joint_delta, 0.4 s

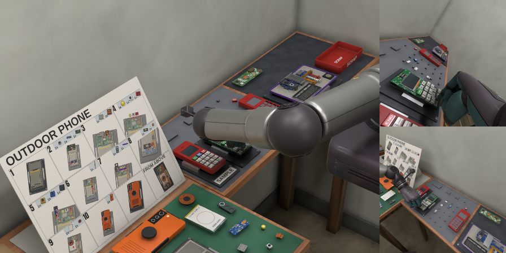R joints -79 84 -61 101 28 58 105, 423 70 47, 0 -27 -96, -3 -96 27, 0, tips 21 44 80, 17 48 124, 6 43 74, -10 40 66, -22 39 60. Torso joints 759. Base. Camera -335 1189 1071, 52 -62 -58, -78 -63 -2

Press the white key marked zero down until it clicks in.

R504500505500505496495500t500500500i500501500m500500500r500499500l500500500 T498 B500500500
